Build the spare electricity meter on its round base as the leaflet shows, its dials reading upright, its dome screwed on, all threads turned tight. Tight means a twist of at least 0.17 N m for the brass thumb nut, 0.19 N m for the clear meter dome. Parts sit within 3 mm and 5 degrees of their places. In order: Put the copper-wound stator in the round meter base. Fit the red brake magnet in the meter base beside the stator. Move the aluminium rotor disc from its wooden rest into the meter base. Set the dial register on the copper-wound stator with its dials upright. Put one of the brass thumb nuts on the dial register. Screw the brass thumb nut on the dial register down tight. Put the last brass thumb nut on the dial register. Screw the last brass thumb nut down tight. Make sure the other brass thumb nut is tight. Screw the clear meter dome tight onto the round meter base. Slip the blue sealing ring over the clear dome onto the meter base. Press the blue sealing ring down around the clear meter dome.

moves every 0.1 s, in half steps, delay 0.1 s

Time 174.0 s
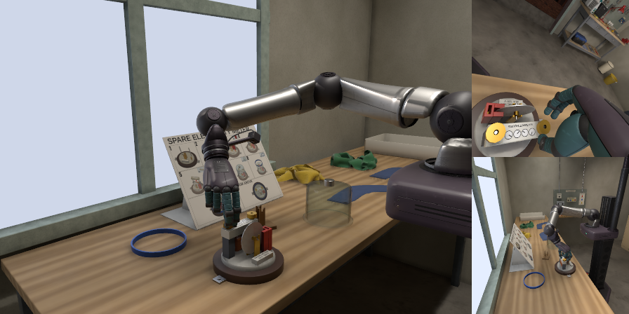C513 R496580442500600500522500402031t515524624i524569625m506570625r490540566l479539559e566510501

R503514500
R503508500t500499500i500501500
hold
hold
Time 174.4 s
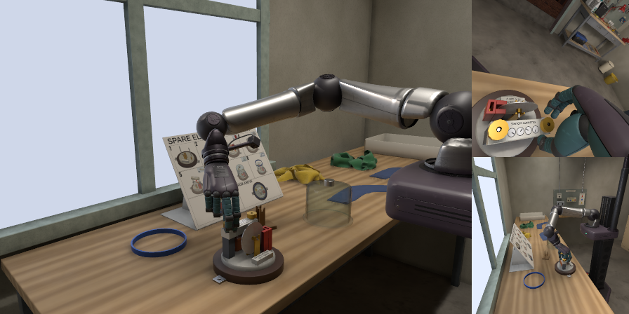C513 R496582442500600500522500402036t515522625i524572626m506572625r490540567l479539560e566511501

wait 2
R503498500499500501500t500507500i500493500m500494500
Rt500513500i500487500m500488500
Rt500512500i500487500m500488500
Rt500502499i500498499m500498499r500500499
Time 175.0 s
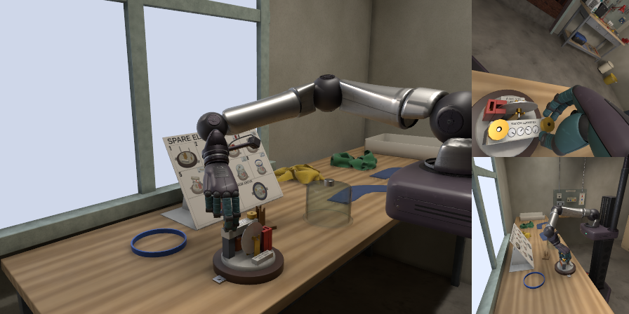C513 R496582442500600500522500402019t515529625i524563626m506563626r490540567l479539560e566512501

Rt501509497i499497498m500499498r500500498l500500498
Rt502519493i498492496m499494496r500500497l501500497
R501498499500504500500t503525491i498489496m499491496r500500497
R503496497500524500500r500500497l501501497
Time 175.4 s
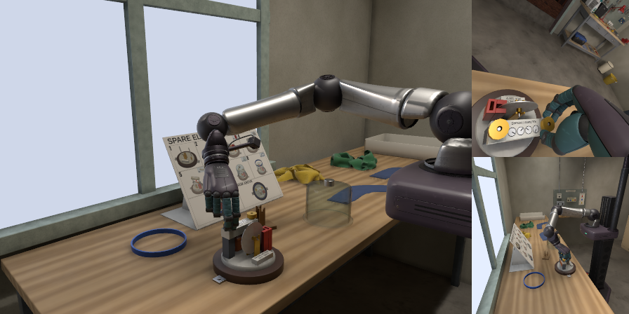C513 R496582442500600500521500402016t515531624i523563625m506562624r490540564l479539558e566512501

R503496497500544500500t503524491i498487496m500491496r500500497
R503496497500560500500m500491497r500500497l500500498e546478527
R503496497500566500500r500500497l500500498
R501496499499566501500l500500498
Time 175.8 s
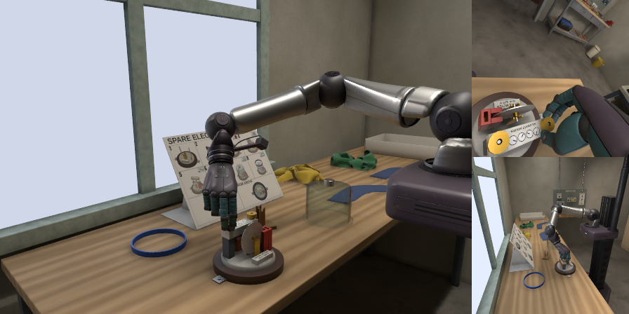C513 R496582442500600500494500400016t513531624i523562625m506561624r490540560l479539555e572508505

R503496500499564501500t505524491r500501497l500501498
R503496500499562501500
R503498500500562500500
R501498499500560500500r500501498l500501498
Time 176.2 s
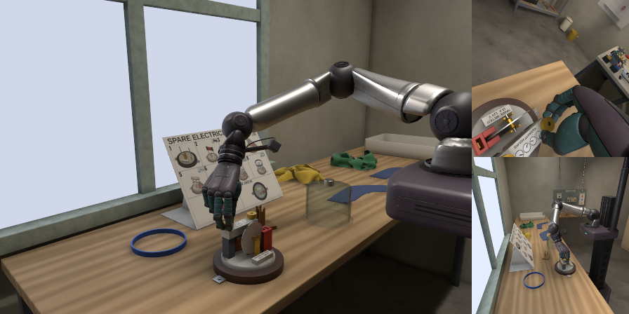C513 R496582442500600500459500409016t513531624i523562625m506562625r490541558l479540553e578500506

R501496499500558500500
R501496499500554503500
R501498499501552501500t507524491i498489496r499502499
R501498499501550501500
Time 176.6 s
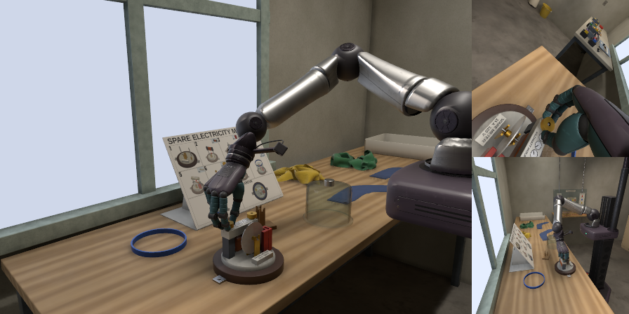C513 R496582442500600500433500426016t512531624i523561625m506562625r490542556l478541551e580487502

R501498499500550500500
R501498499500548500500
R501498501500544500500t509525491
R501496501501530501500
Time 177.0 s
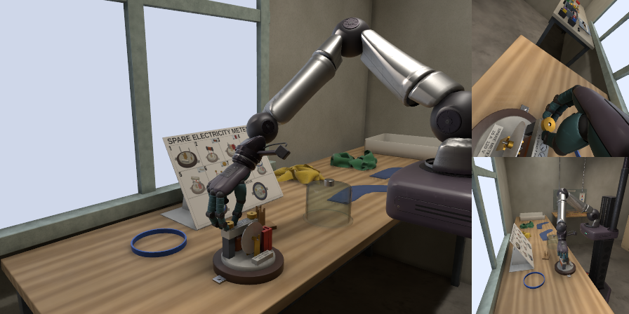C513 R497582441500600500416500446015t513531624i523560625m506563625r490543556l478541551e577472490

R499496504501518501500
hold
Ri499492497m499489495
hold
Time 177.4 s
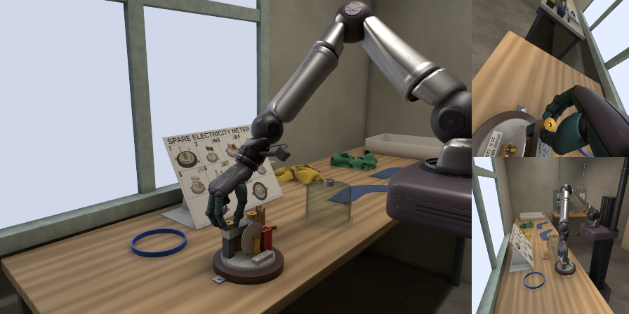C513 R496582441500600500412500453015t516532624i523560624m506563625r490543556l478541551e575468484

hold
hold
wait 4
R500498503500518500500t504524491
R500500503500534500500
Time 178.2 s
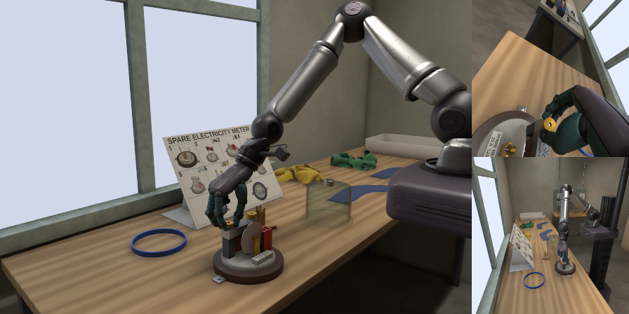C513 R496582441500600500411500454015t516532624i524560624m505563625r490543556l478541551e575467483

R500498503500546500500
R500498503501550501500
R499498504501550501500
R499496504501548501500
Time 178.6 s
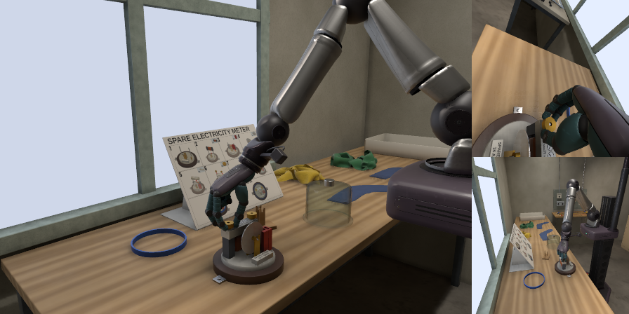C513 R497582441500600500402500478014t512532624i524559624m505564625r490543556l478541551e570456461

R499496504501544501500m501487494
R500496506501538501500
R500496506501526501500
Rt510523491
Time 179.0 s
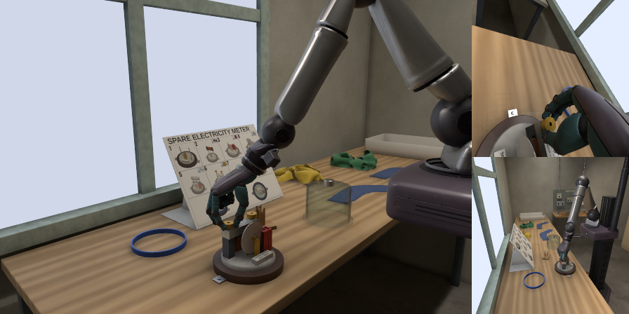C513 R496582441500600500400500500014t511532623i524559624m507564625r490543556l478541551e567453444

hold
R500496506501504499500
hold
Rt511523491i497491497
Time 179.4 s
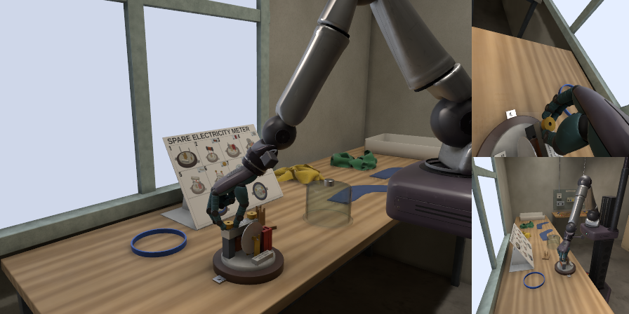C513 R496582441500600500400500502015t512532624i525560624m507564625r490543556l478541551e567453442

hold
hold
hold
hold
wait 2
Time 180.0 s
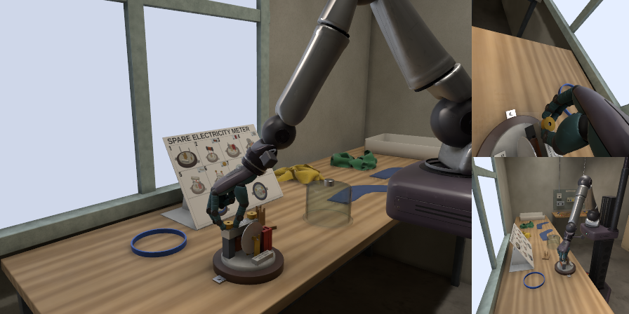C513 R496582441500600500400500502016t513531624i524560625m506564625r490543556l478541551e567453442

Rt506513496i498494498m499493497
Rt501501500i500499500m500499500
Rt500498500i500502500m500502500
Rt500497500i500504500m501504500
Rt501492500i500509500m500510500r500499502l500499501
Rt502490500i500512500m500508500r500498504l500499503
Rt502493500i499509500r501497505
